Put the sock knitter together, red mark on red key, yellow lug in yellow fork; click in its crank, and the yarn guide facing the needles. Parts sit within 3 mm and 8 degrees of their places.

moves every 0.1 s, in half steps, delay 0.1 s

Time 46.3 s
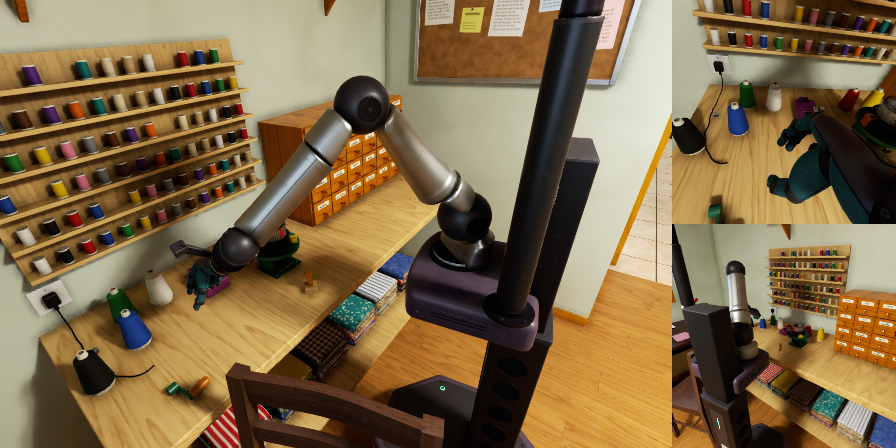C529 R405634398459589481452497588042t515518624i523575625m506576625r490540566l479539559e506533405

R459602413511482476500
R462596420511482478500
R467590427511484480500
R470576438510486482500
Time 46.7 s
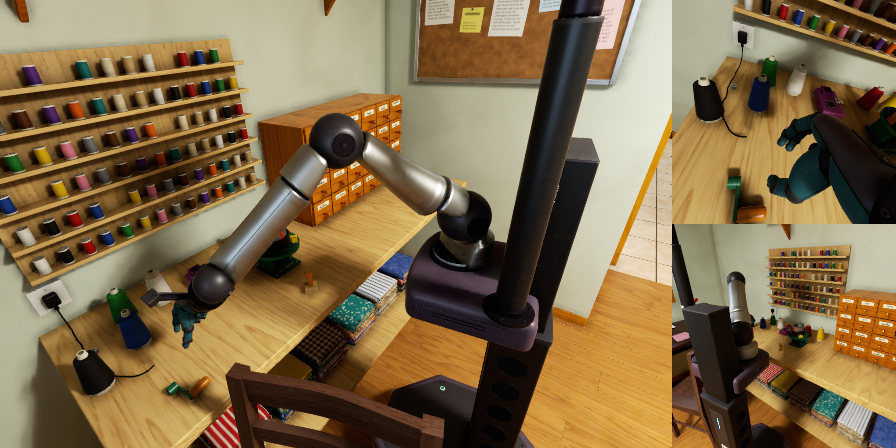C529 R399650385473595484444498583042t515518624i523575625m506576625r490540566l479539559e495547400

R477564448507490485500
R484546462505492489500
hold
hold
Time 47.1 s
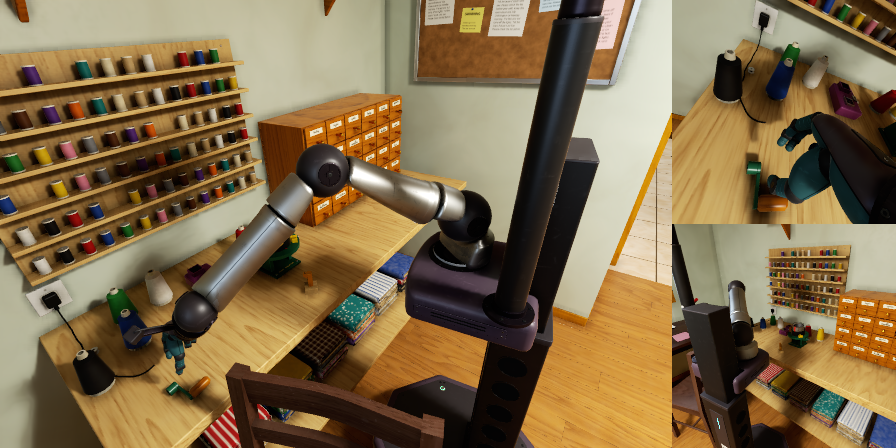C529 R396659378481597486440500580042t515518624i523575625m506576625r490540566l479539559e489557398

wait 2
R502498500
hold
R498506498t500505500i500499500m500498500
R490520492500502502500t501523495i499490498m500490497r500500498l500500499
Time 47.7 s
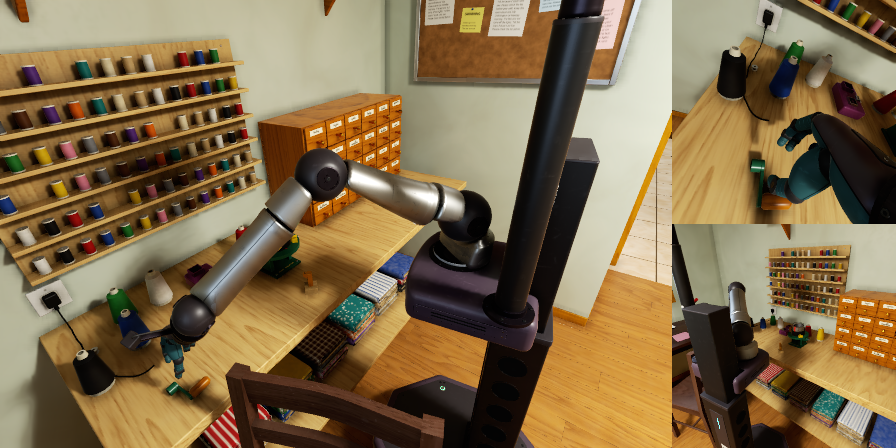C529 R396659378481597486440500580041t515519624i523575625m506575625r490540566l479539559e489558398

R483538486t500508499i500497500m500497499r500500499l500499500
R479552483t502524493i499487498m500488497r500501498l500500498
R485558484t499489502i501503501m500503502r500500501l500500501
R492558492t499488503
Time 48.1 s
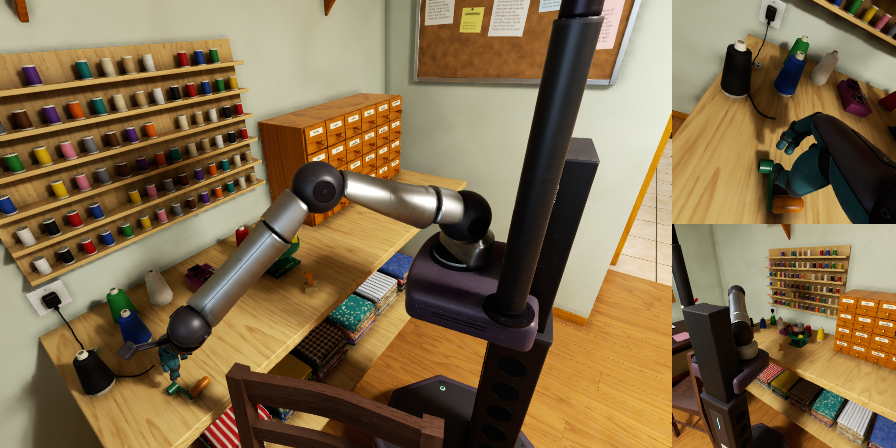C529 R393666375481597486440500580012t516538620i523565624m506566623r490540565l479539558e486566395

R498550498e491542484
R502542502
R504528501
hold
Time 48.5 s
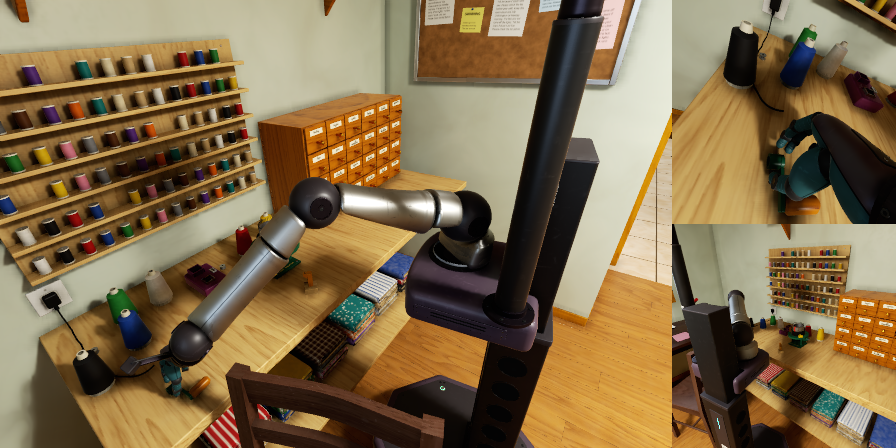C529 R392674375480597486440500580035t515522625i524571625m506572625r490540566l479539560e485571394

hold
hold
Rt500507500i500496501m500496501
hold
Ri500496500
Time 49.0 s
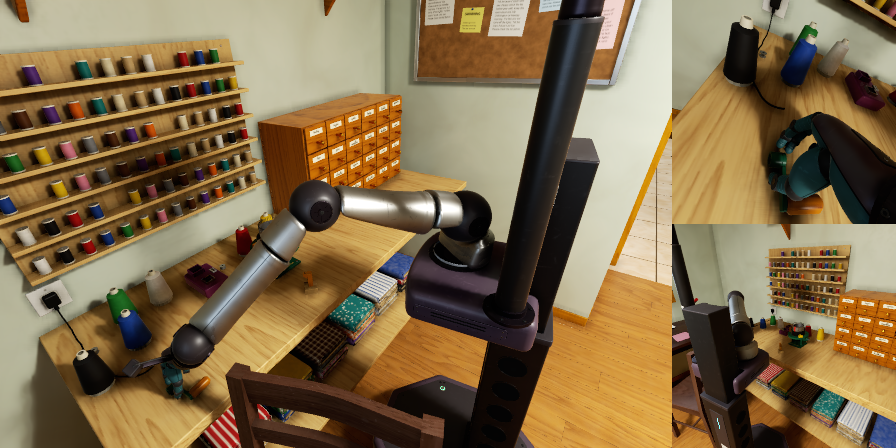C529 R392674375480597486440499580029t515526625i524569626m506570625r490540566l479539560e485572393

Rt500506500i500493500m500495500
R504504499t500505500m500494500
Rt500505500i500494500
Rt500503500i500493500m500495500
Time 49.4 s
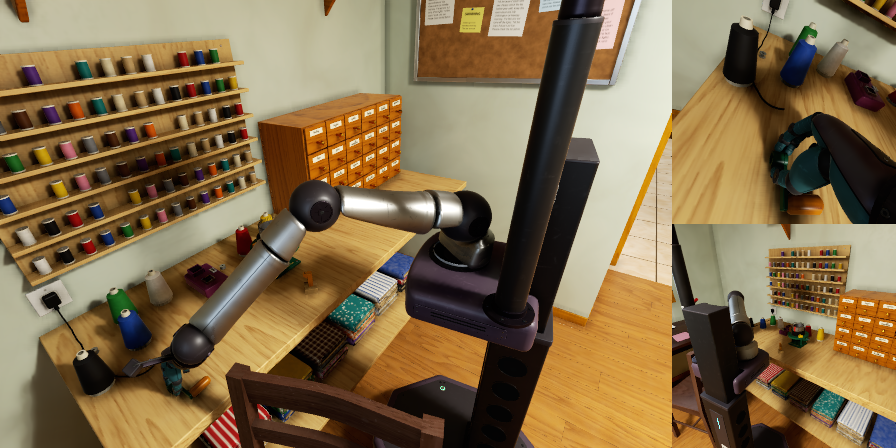C529 R392674375480597486440499580019t515531625i524563626m507566626r490540566l479539560e485572393

Rt501506498i499496499m500497499
Rt502517494i498492497m499493497r500501498l500500498
Rt503527489i497488495m499489495r500500497l501500497
Rt503529488i498486494m499487495
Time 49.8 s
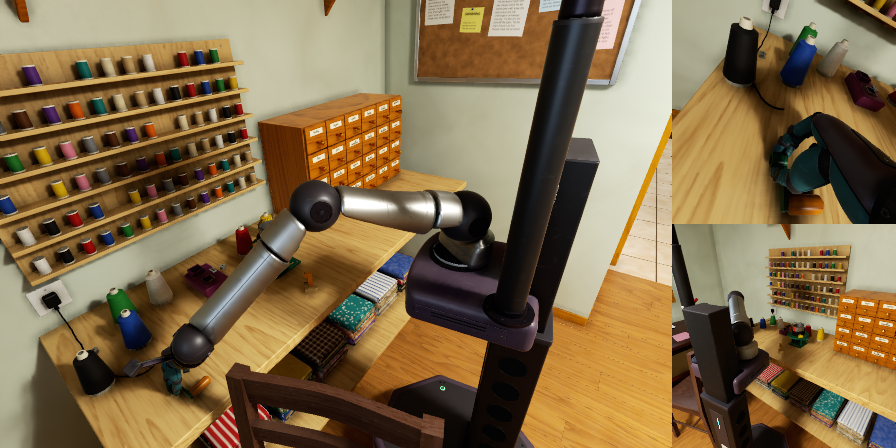C529 R392674375480597486440499580016t515532624i524562626m506565625r490540565l479539559e485572393

Ri498485494r500500497l501501497
Rt504526489r500500497
Rt504522492i497485495m500492497l500500498
Rt505524490i496484494m500491496r500500497l500500498
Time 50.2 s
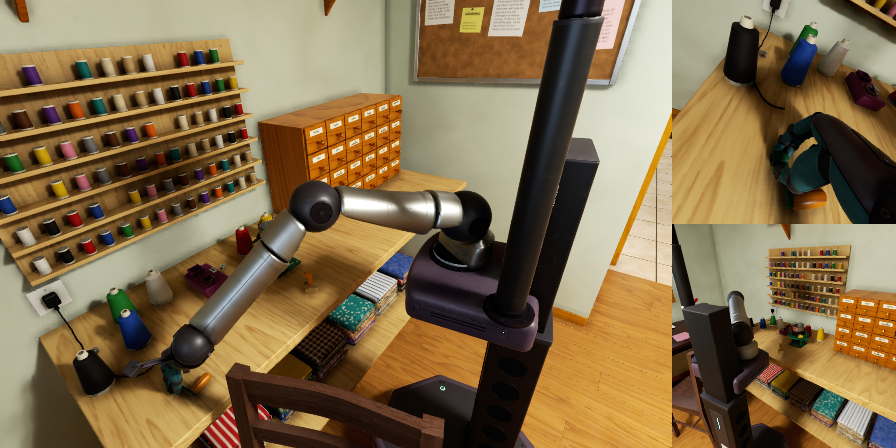C529 R392674375480597486440499580013t514535624i525562626m506563624r490540561l479540555e485572393

Rt505525490l500500498
Ri496483494r500501497l500501498
R504498501l500501498
R506482501
R508460500r499501498
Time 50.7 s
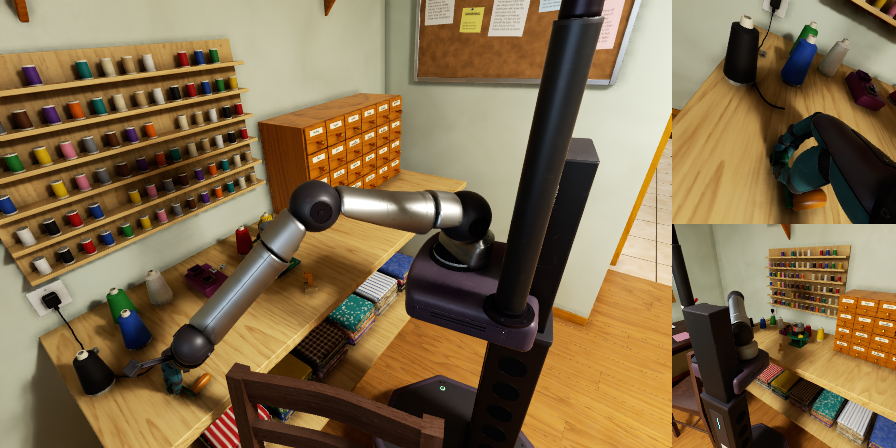C529 R392674375480597486440500580013t514535624i524562626m506563624r490541558l478541552e485572393

R524430503t505522491i497484494m500492497l500501499
R544410505500502500500t505517494i498487495m500495498
R576406508t505519493i498486495m500494498r500502499
R600410511t505522491i497485494m500492497e560380505
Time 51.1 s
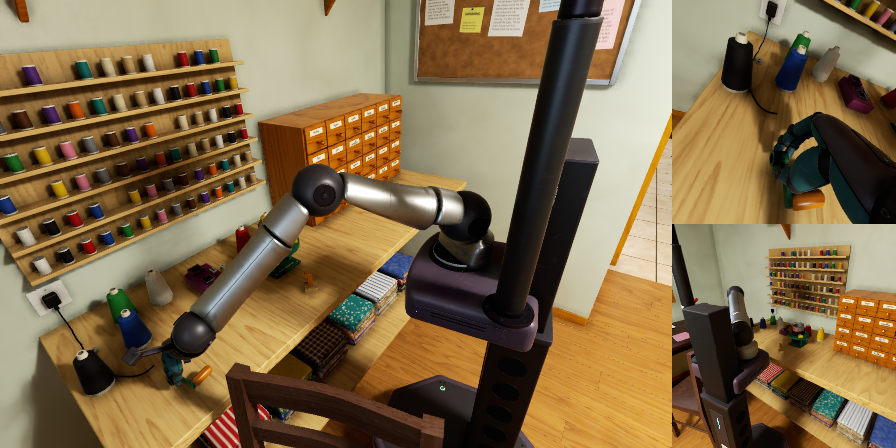C529 R397663375480597486441500581013t514534624i525562626m506563624r490542556l478542551e489560395

R619416516502504498500t505524490i496483494m500491497
R628422524t505525489i496483493m500490496
R629428536503504497500
R625436554503504497500i497482493m500491496
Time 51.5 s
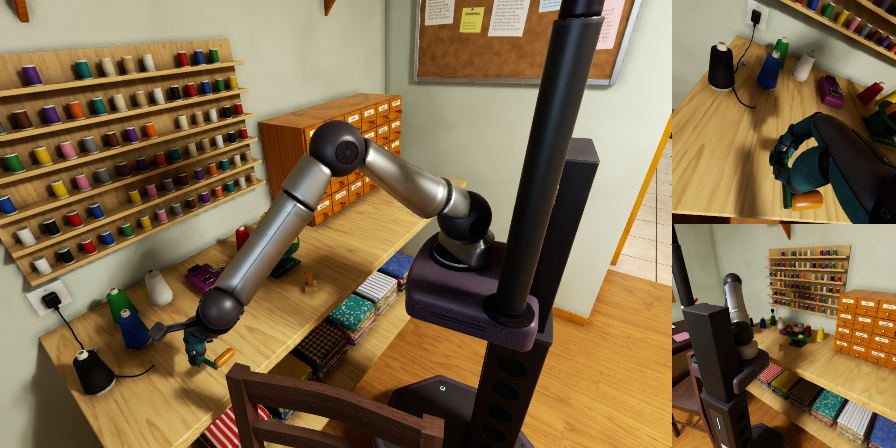C529 R418650379480597487442499582013t514535623i524562626m506563625r490543556l478542551e500541396

R619448573
R613460590503504497500
R604472606503504497500e570432536
R595480617
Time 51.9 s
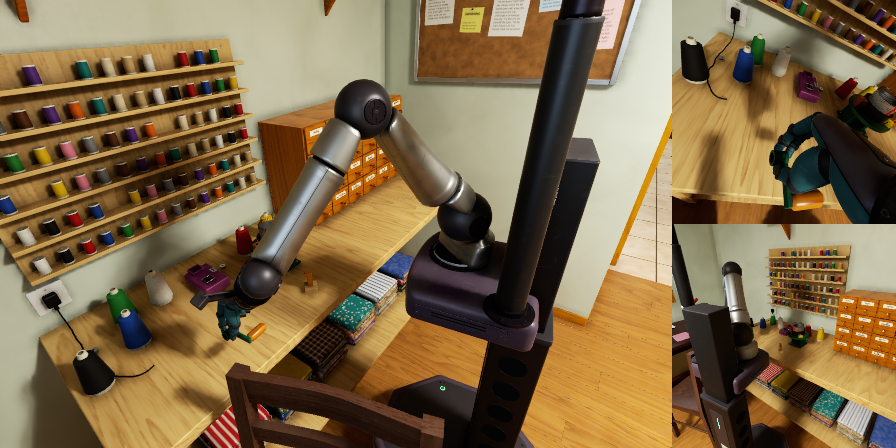C529 R433644391481598489443499582013t514535623i524562626m506563625r490543556l478542551e512528402

R588486623500504498500
R585488627500504498500
R583490628501504496500
R580492630503504497500t506525490
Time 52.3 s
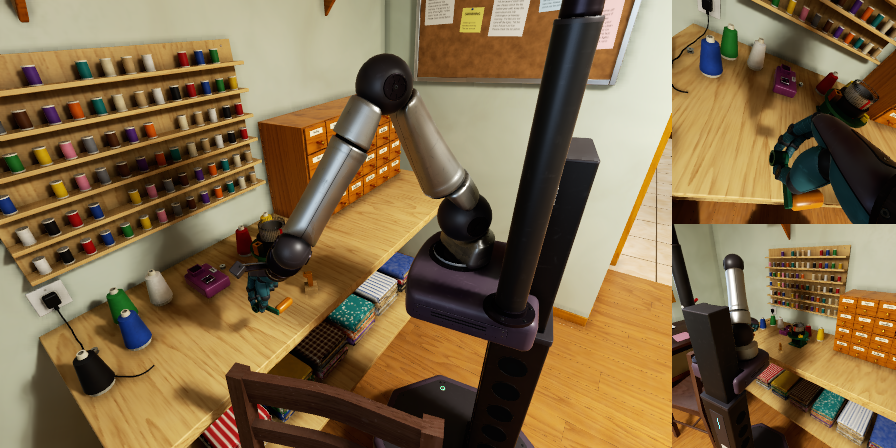C529 R445642410482598489445499584013t514535623i524562625m506563625r490543556l478542551e521521408

R576496631503504497500
R572498632502504498500
R567500635502504498500
R562500636502504498500
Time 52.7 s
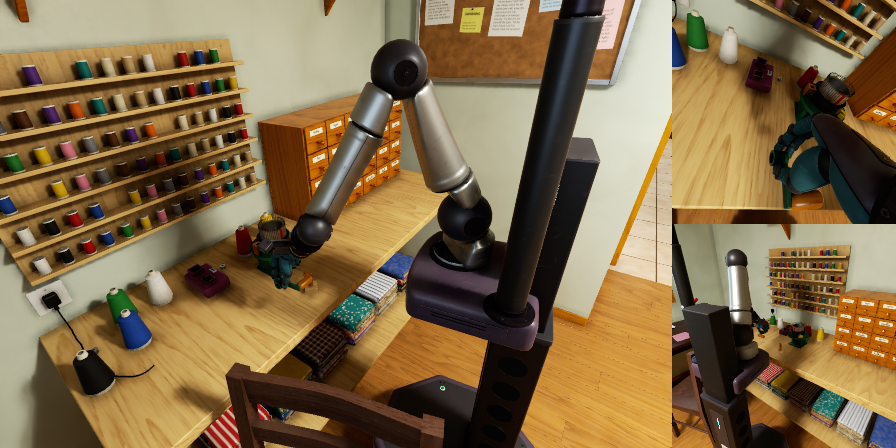C529 R457642433483598491447498585013t514535624i524562625m506563624r490543556l478542551e528517414

R558502639503504497500
R555504641
R553506643500504498500
R551506642500504498500
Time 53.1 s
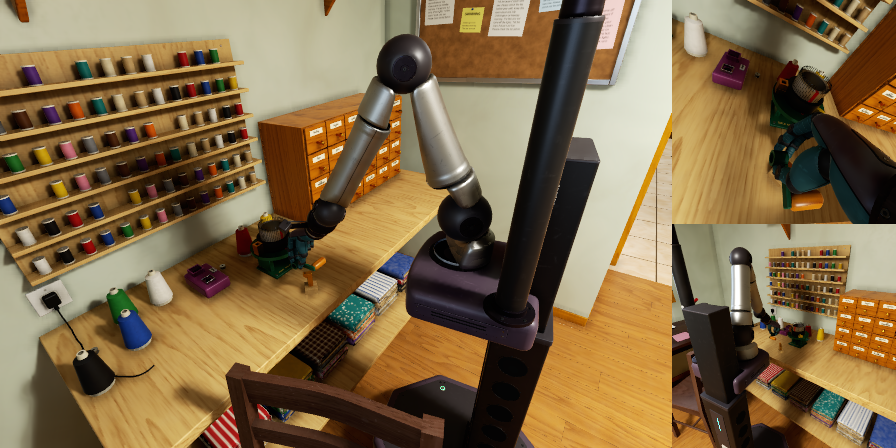C529 R464643452484598492448498585013t514535624i524562625m506563624r490543556l478542551e530516420

R549508644502506498500
R542512644
R532516646502504498500
R519518647
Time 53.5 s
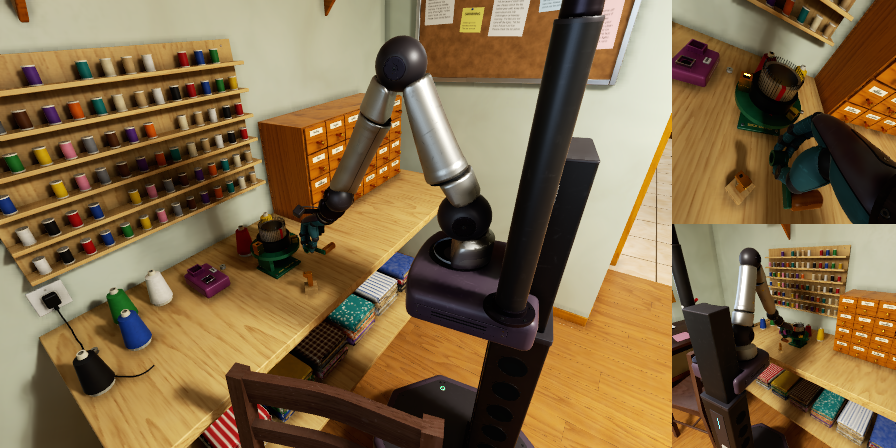C529 R470644474484599493450498587013t514535624i524562625m506563624r490543556l478542551e530517433

R507522647502504498500
R495526646
R483530644502504498500
R473534642t507525490i496481493
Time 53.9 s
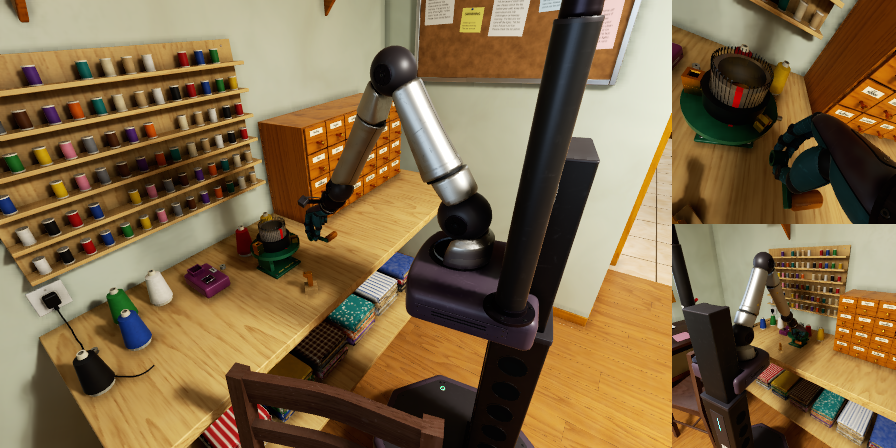C529 R470648496485599494452498588013t514535624i524562625m506563624r490543556l478542551e528523448

R469534634502502498500
R467534626502502498500
R463536603
R461536575502502498500
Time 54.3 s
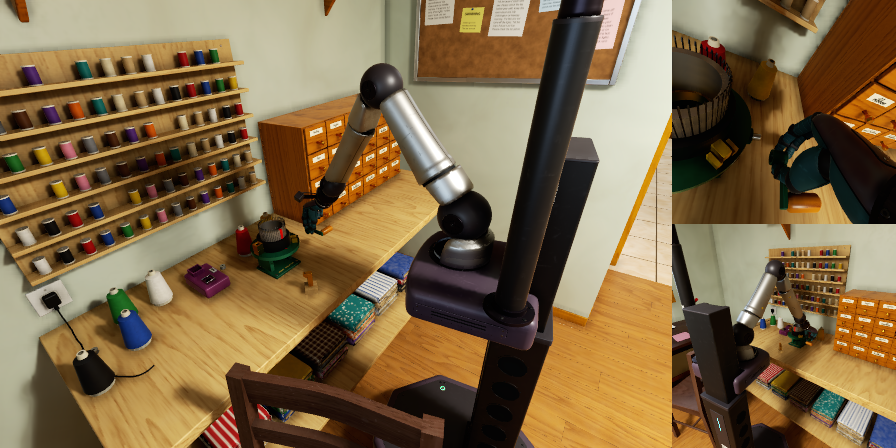C529 R464654516486599495453498588013t516534624i523563626m506562624r490543556l478542551e523532459

R461532539
R466526507502502500500
R477516493
R490508492t504525490m500492497
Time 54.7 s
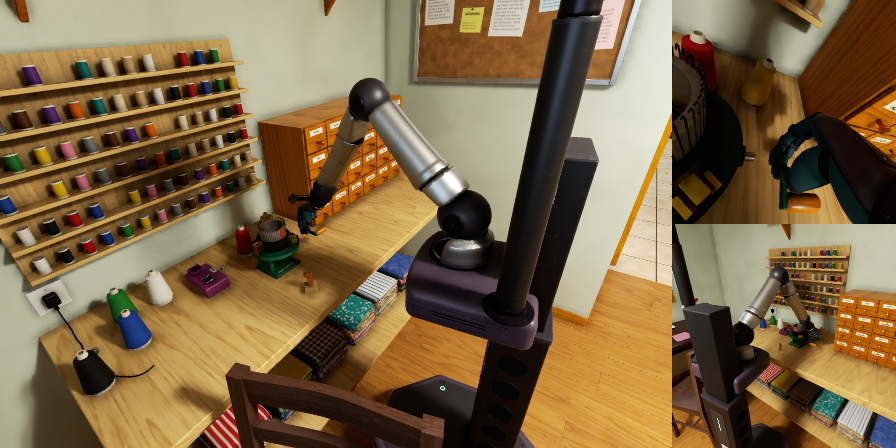C529 R459659520486599495453498588013t516534624i523563626m506562624r490543556l478542551e516538461

R497502495
hold
hold
hold
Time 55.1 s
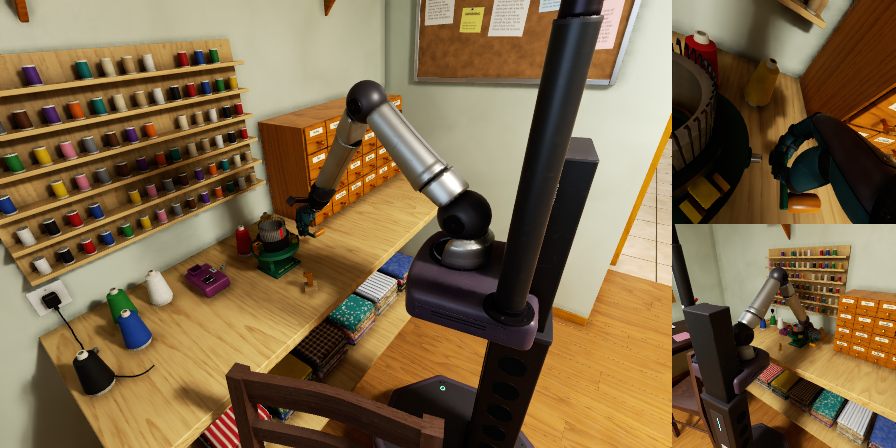C529 R458659520486599496453497588013t516534624i523562626m506562625r490543556l478542551e516538460

hold
Rt503525489
hold
R502498498
hold
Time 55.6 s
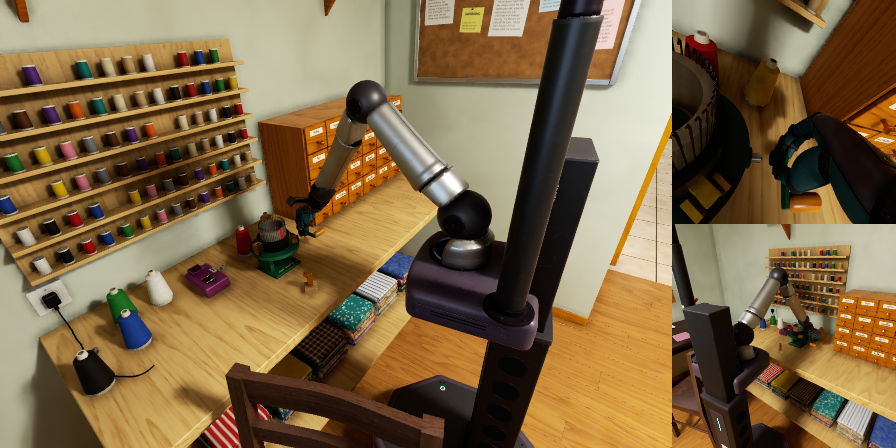C529 R458659520486599496453497588013t514534624i523562626m506562625r490543556l478542551e516538460

hold
R501498496
R497500493500496500500
R494500489
R492502488502494498500
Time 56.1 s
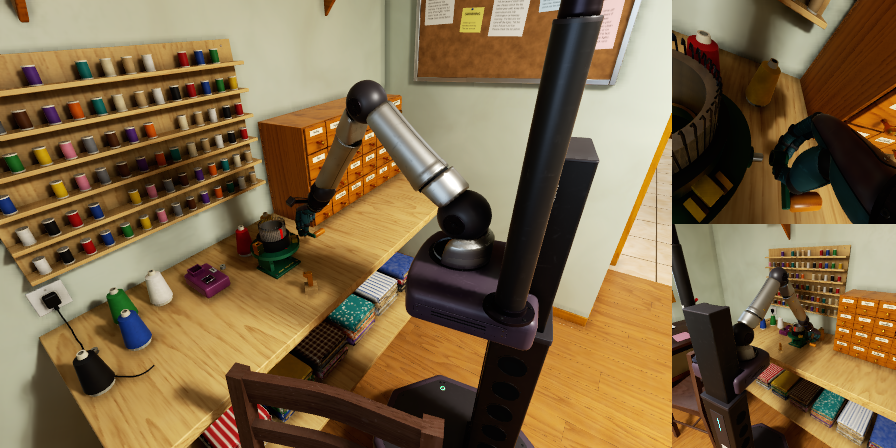C529 R457660519486599496452497588013t514534624i523562626m506562625r490543556l478542551e516538460

R493502486502494498500
R493502486502494498500
R493500486
R492498488
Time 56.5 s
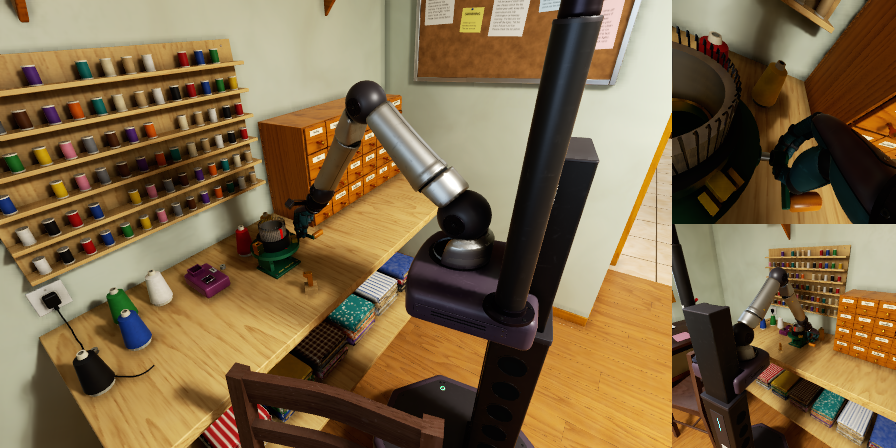C529 R456660517487599496450497586013t514534624i523562626m506562625r490543556l478542551e515538460

R490498488
R490498488
R491498486
R493498486
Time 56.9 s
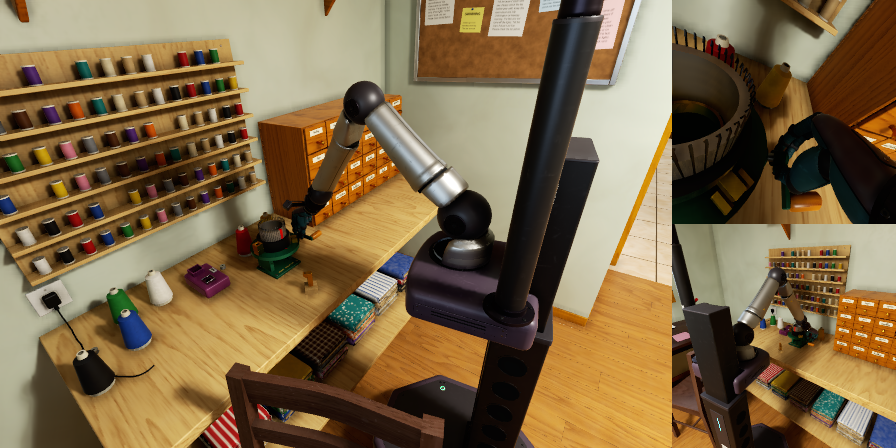C529 R455660515487599496450496586013t514534624i523562626m506562625r490543556l478542551e514538458

R493498486
R493498486
R493498486
R491500486
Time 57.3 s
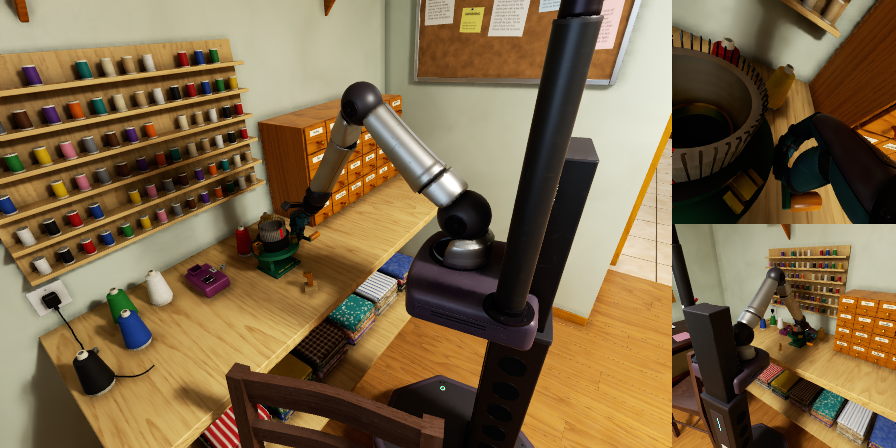C529 R454660514487599497450496586013t514535623i523562626m505562625r490543556l478542551e512538456

R487500483t504524491i498480492
R486500481
R485500476
R483500474
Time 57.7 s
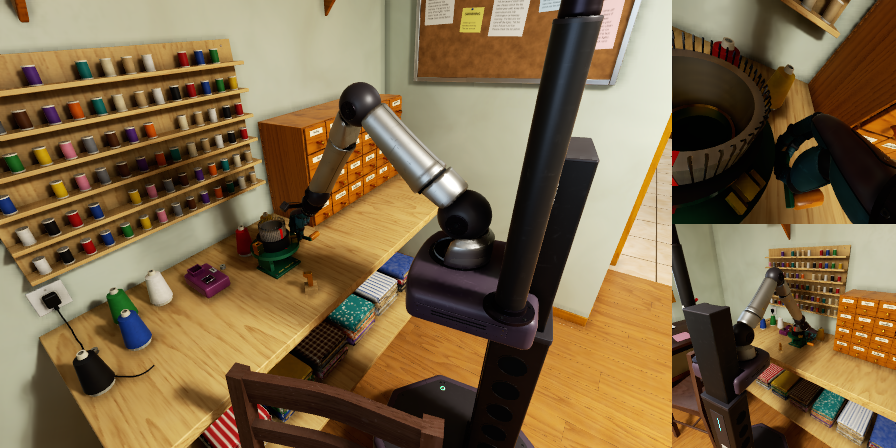C529 R453660513487599497451496587012t513535624i526562626m505563625r490543556l478542551e511538454

R480500471
R478500469t505525489i496485495m501489495
R475500466
R501498496500500500500 B500500500
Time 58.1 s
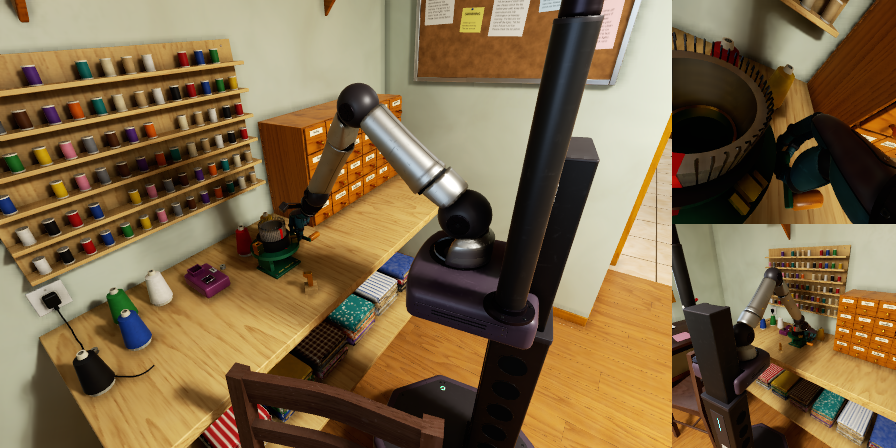C529 R453660513487599498452496588012t512537623i525563626m505564625r490543556l478542551e509539452

R500500498500496500500
hold
hold
hold
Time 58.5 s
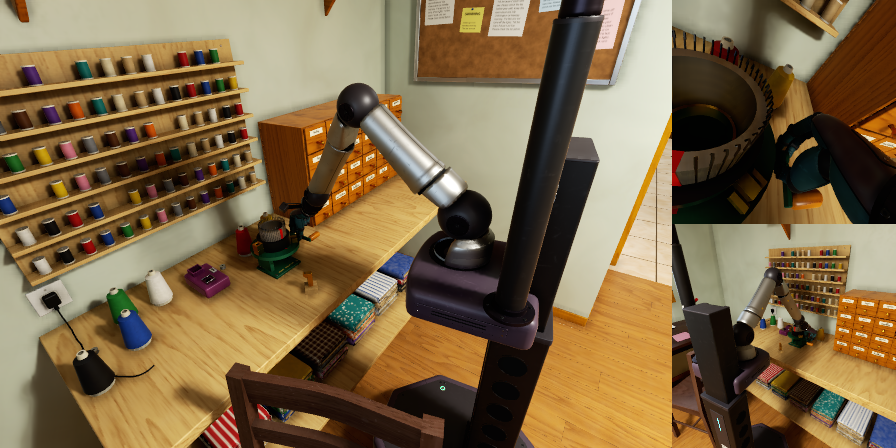C529 R453660513487599498451496587012t513536623i525563626m506564625r490543556l478542551e510538453

hold
R495498493498496502500t504521491i497486495m500491496
Rt501509497i499494498m500496498
Rt500499500i500501500m500501500
